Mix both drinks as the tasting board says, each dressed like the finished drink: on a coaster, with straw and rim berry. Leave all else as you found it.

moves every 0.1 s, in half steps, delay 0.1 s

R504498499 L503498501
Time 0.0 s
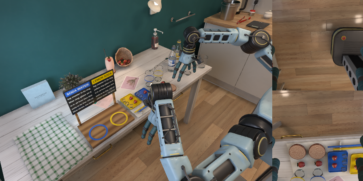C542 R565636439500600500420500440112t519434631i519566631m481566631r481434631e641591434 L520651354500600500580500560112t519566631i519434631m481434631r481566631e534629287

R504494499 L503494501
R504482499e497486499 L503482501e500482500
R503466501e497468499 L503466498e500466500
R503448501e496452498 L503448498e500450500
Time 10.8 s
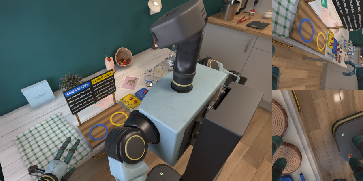C542 R560685462500600499538499408095t519445631i519555631m481555631r481445631e625639418 L430659333508542591523411539112t519566631i519434631m481434631r481566631e494652262

R388486564501550502500e424474619 L524534518549450486500
R422500546501536502500e443480577 L519528514540454487500
R453514527e465490541 L516522509532462490500
R477518513 L512516507522472493500
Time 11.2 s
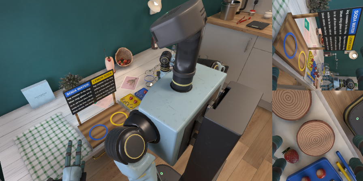C542 R543685472501600500512499401095t519444631i519556631m481556631r481444631e612636440 L433664336482515597507402516112t519566631i519434631m481434631r481566631e517657277

L508510504515480494500
L504506502
R499498498501502502500
hold
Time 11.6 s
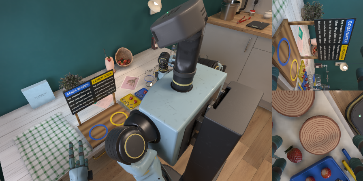C542 R541687474500600500511500401095t519444631i519556631m481556631r481444631e610636442 L434665337472507596503400508112t519566631i519434631m481434631r481566631e526657286

hold
hold
hold
hold
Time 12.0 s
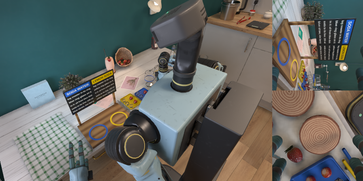C542 R541687474500600500510500401095t519444631i519556631m481556631r481444631e610636442 L434665337472507596503400508112t519566631i519434631m481434631r481566631e526657286

R499498498
hold
hold
R499500498
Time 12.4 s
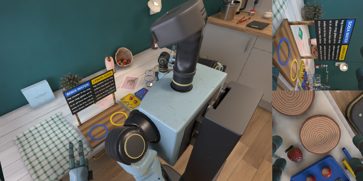C542 R541687474500600500510500401095t519444631i519556631m481556631r481444631e610636442 L434665337472507596503400508112t519566631i519434631m481434631r481566631e526657286

hold
hold
R502508496500506500500
R504520495500510500500
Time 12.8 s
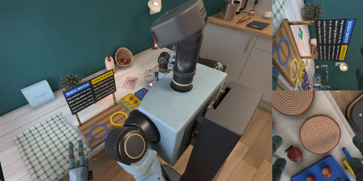C542 R540687474500600500510500400095t519444631i519556631m481556631r481444631e610636442 L434665337472507596503400508112t519566631i519434631m481434631r481566631e526657286

R505536494500514500500
R504548495500512500500
R502550496
R501546497
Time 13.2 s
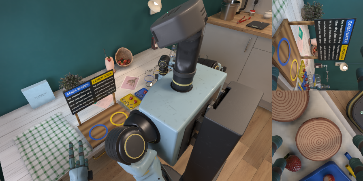C542 R541693473500600500503500400095t519444631i519556631m481556631r481444631e610638440 L434665337472507596503400508112t519566631i519434631m481434631r481566631e526657286

R501538497
R501532497
R501520497
hold
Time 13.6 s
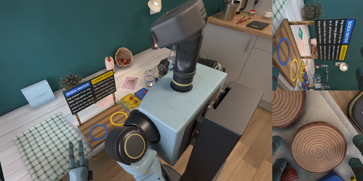C542 R541700473500600500502500400095t519444631i519556631m481556631r481444631e609640439 L434665337472507596503400508112t519566631i519434631m481434631r481566631e526657286

hold
Rt500506500i500494500m500494500r500506500
Rt500512500i500488500m500488500r500512500
Rt500512500
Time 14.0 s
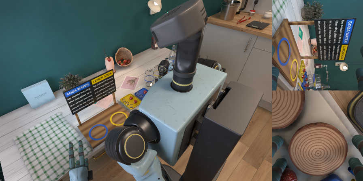C542 R541701473500600500502500400089t519448631i519553631m481553631r481447631e609640438 L434665337472507596503400508112t519566631i519434631m481434631r481566631e526657286

Rt500506500i500495500m500494500r500505500
R500500500t500503500i500495500m500495500r500505500
Rt500507500i500488500m500488500r500511500
Rt500511499i500482499m500482499r500518499
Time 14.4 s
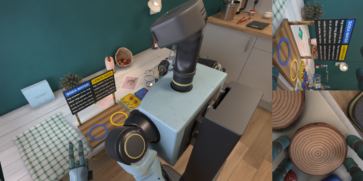C542 R541701473500600500502500400075t519455631i519546631m481546631r481455631e609640438 L434665337472507596503400508112t519566631i519434631m481434631r481566631e526657286

Rt500511500
hold
hold
R501476497
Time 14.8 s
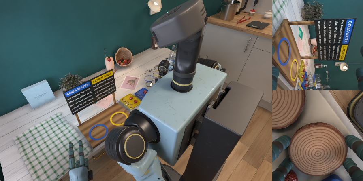C542 R541701473500600500502500400072t519456631i519544631m481545631r481456631e609641439 L434665337472507596503400508112t519566631i519434631m481434631r481566631e526657286

R502454492
R505426468
R503416437e527478494
R483424410
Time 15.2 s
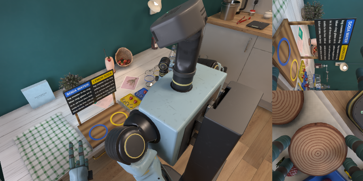C542 R542693470500600500502500400072t519456631i519544631m481545631r481456631e611638439 L434665337472507596503400508112t519566631i519434631m481434631r481566631e526657286

R450442398e480504516
R406466411e430524540
R374482431498498501500e388536552
R355492436498494501500e363536554
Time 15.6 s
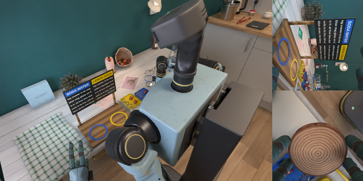C542 R532684454500600501502501400072t519456631i519544631m481545631r481456631e609638441 L434665337472507596503400508112t519566631i519434631m481434631r481566631e526657286

R354496430498490501500e355522550
R359500417498486501500e355506543
R365502408500484500500e354496531
R369502403501484502500e353496515
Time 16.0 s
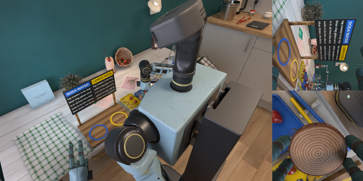C542 R507683443501600500508500400072t519456631i519544631m481545631r481456631e585643450 L434666337472507596503400508112t519566631i519434631m481434631r481566631e526657286

R371502402501484502500e352496499
R371502402499484503500e353500479
R369502400499484503500e353486469
R368502401499484503500e356482455
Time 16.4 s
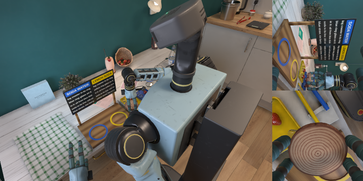C542 R485684426501600500517500401072t519456631i519544631m481545631r481456631e559643450 L434666337472507596503400508112t519566631i519434631m481434631r481566631e526657286

R368502401499484503500
R371502402499484503500
R372502403499484503500
R376502406502484503500
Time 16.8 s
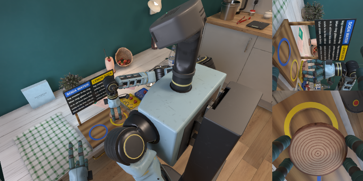C542 R462685410501600500526499403072t519456631i519544631m481545631r481456631e535640441 L434666337472507596503400508112t519566631i519434631m481434631r481566631e526657286

R384504412502486503500
R403512425501488504500
R426524441501490504500
R454536464
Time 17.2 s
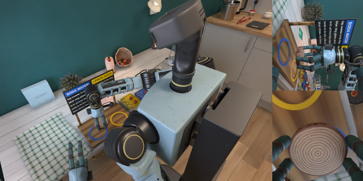C542 R443687395501600500534499406072t519456631i519544631m481545631r481456631e516633423 L434666337472507596503400508112t519566631i519434631m481434631r481566631e526657286

R476542482
R491532494
hold
hold
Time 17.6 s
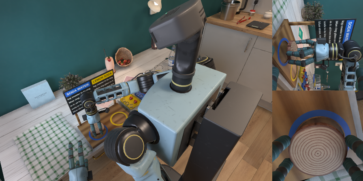C542 R438693392500600500536500407072t519456631i519544631m481545631r481456631e511632414 L434666337472507596503400508112t519566631i519434631m481434631r481566631e526657286

hold
hold
hold
hold
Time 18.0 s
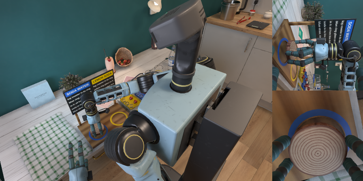C542 R438693392500600500536500407072t519456631i519544631m481545631r481456631e511632414 L434666337472507596503400508112t519566631i519434631m481434631r481566631e526657286

R504498502
hold
hold
hold
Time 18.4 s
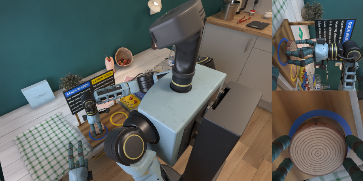C542 R438693392500600500536500407072t519456631i519544631m481545631r481456631e512632414 L434666337472507596503400508112t519566631i519434631m481434631r481566631e526657286

R503508498
R504518495
R505522494
R505520497
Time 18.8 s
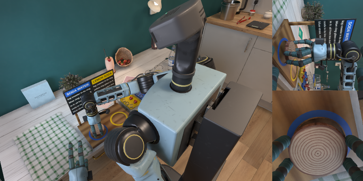C542 R438695391500600500536500407072t519456631i519544631m481545631r481456631e512632414 L434666337472507596503400508112t519566631i519434631m481434631r481566631e526657286

R503516498
R503514498
hold
R503504501
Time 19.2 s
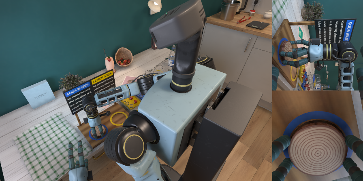C542 R439698391500600500536500407072t519456631i519544631m481545631r481456631e512633413 L434666337472507596503400508112t519566631i519434631m481434631r481566631e526657286

hold
hold
hold
Rt500507500i501488500m501487500r501512500
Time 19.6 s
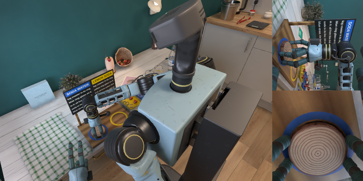C542 R439699391500600500536500407072t519456631i519544631m481545631r481456631e512634413 L434666337472507596503400508112t519566631i519434631m481434631r481566631e526657286

Rt500502500i500496500m500496500r500504500
Rt500499500i500501500m500501500r500499500
Rt500497500i500503500m500503500r500497500
Rt500495500i500505500m500505500r500495500
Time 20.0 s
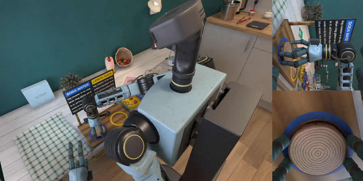C542 R439699391500600500536500407075t519455631i519546631m481546631r481454631e512634413 L434666337472507596503400508112t519566631i519434631m481434631r481566631e526657286

Rt500490500i500510500m500510500r500490500
Rt500492500i500507500m500507500r500493500
Rt500496500m500504500
R503496501
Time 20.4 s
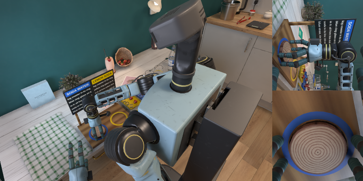C542 R439699391500600500536500407092t519446631i519554631m481554631r481446631e512634413 L434666337472507596503400508112t519566631i519434631m481434631r481566631e526657286

R503476501
R508452504499500498500i500499500m500499500r500501500
R526428524499502498500t500504501i500493501m500493501r500507501
R551420547499506498500t499500500i500499500m500499500r500501500
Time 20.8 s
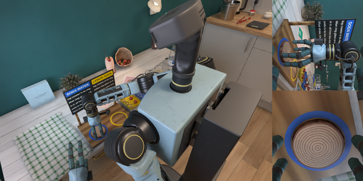C542 R439694391500600500536500407091t519446631i519553631m481554631r481447631e512633414 L434666337472507596503400508112t519566631i519434631m481434631r481566631e526657286

R580430579500510500500t500505501i500494501m500493501r500506501e565520606
R603450602500512500500t500500499i500502499m500502499r500498499
R616466614499514498500
R620470617501516497500
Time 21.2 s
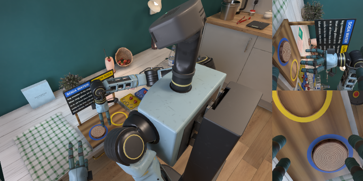C542 R452683405499600500530500405085t519449631i519550632m481550632r481450632e521635430 L434666337472507596503400508112t519566631i519434631m481434631r481566631e526657286

R619472618501516497500e613492599
R618472621501516497500e618478592
R615472623501514497500
R611472625499516498500
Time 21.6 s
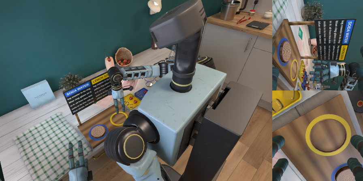C542 R472678425499600500521501402088t519448631i519552631m481553631r481448631e541636448 L434666337472507596503400508112t519566631i519434631m481434631r481566631e526657285

R606472628499516498500
R601472632501516497500
R597470635501516497500
R593470637501516497500
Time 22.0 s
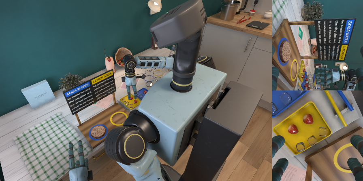C542 R490673447499600500512500401088t519448631i519552631m481553631r481448631e563631458 L434666337472507596503400508112t519566631i519434631m481434631r481566631e526657286

R588470641501514497500
R584472641501514497500
R580472644502514499500
R579472642502516499500
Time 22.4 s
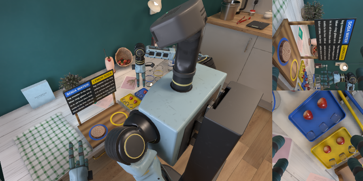C542 R505668472500600499504499400088t519448631i519552631m481553631r481448631e578624461 L434666337472507596503400508112t519566631i519434631m481434631r481566631e526657286

R577472634502516499500
R569476620502514499500
R551494589502510499500
R532514554
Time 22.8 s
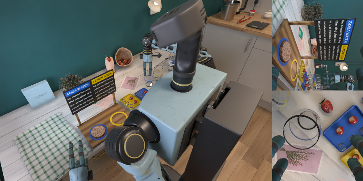C542 R517664494500600499495499400088t519448631i519552631m481553631r481448631e585619461 L434665337472507596503400508112t519566631i519434631m481434631r481566631e526657286

R514518524
hold
hold
hold
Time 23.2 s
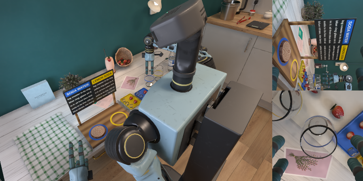C542 R520666500500600500493500400088t519448631i519552631m481553631r481448631e586619461 L434665337472507596503400508112t519566631i519434631m481434631r481566631e526657286

hold
hold
hold
R498498497
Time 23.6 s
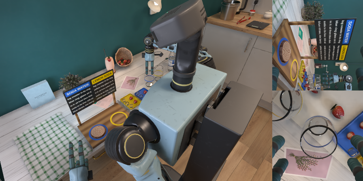C542 R520666500501600500493500400088t519448631i519552631m481553631r481448631e586619461 L434666337472507596503400508112t519566631i519434631m481434631r481566631e526657286

hold
hold
hold
R502514496
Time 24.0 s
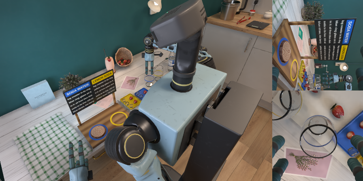C542 R520666499501600500493500400088t519448631i519552631m481553631r481448631e585619461 L434665337472507596503400508112t519566631i519434631m481434631r481566631e526657286

R502532496
R502548496
R502554496
R502554496501500502500
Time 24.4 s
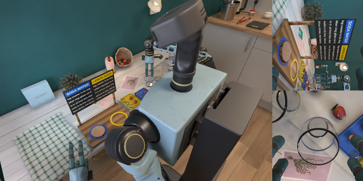C542 R520672499501600500493500400088t519448631i519552631m481553631r481448631e586620461 L434666337472507596503400508112t519566631i519434631m481434631r481566631e526657286

R501552497
R501546497
R501540497
R501526497
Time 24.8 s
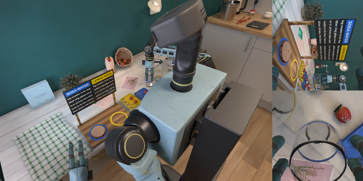C542 R520681499500600500493500400088t519448631i519552631m481553631r481448631e586623460 L434665337472507596503400508112t519566631i519434631m481434631r481566631e526657286

hold
hold
Rt500507500i500493500m500493500r500507500
Rt500513500i500487500m500487500r500513500
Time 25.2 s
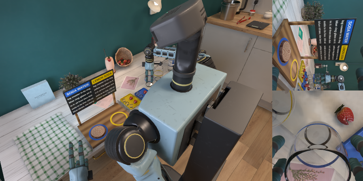C542 R520684499500600500493500400088t519448631i519552631m481553631r481448631e586624460 L434665337472507596503400508112t519566631i519434631m481434631r481566631e526657286

Rt500513500i500487500m500487500r500513500
Rt500513500i500487500m500487500r500513500
Rt500503500i500496500m500496500r500504500
Rt500509499i500485499m500486499r500514499
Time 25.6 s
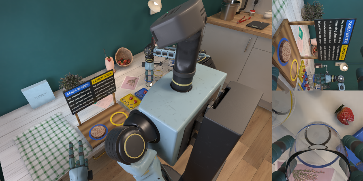C542 R520684499500600500493500400064t519461631i519541631m481540631r481460631e586624460 L434666337472507596503400508112t519566631i519434631m481434631r481566631e526657286

Rt500517498i500472496m500474496r500526496
Rt500522496i500466493m500467493r500532493
Rm500469493
hold
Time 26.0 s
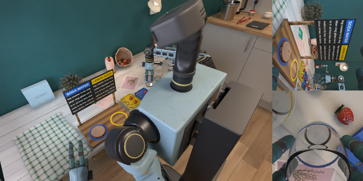C542 R520684499500600500493500400061t519462631i519539631m481538631r481462631e586624460 L434665337472507596503400508112t519566631i519434631m481434631r481566631e526657286

hold
R502476499
R499452496
R488424479500498500500
